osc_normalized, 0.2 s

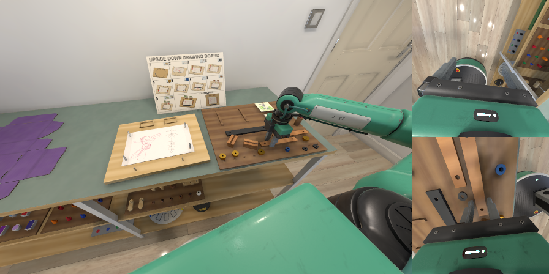R 397 -462 29, -1 -1 -100, -98 20 0, 31. L 200 602 44, 0 -1 -100, 98 -19 0, 110. Base. Head -23 46. Camera 126 -32 486, 64 -27 -72, -39 -92 0

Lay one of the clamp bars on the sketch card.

[0.000, 0.002, -0.032, 0.000, 0.000, 0.000, 0.44, 0.000, 0.000, 0.000, 0.000, 0.000, 0.000, -1.00, 0.000, 0.000, 0.000, 0.000, 0.000]
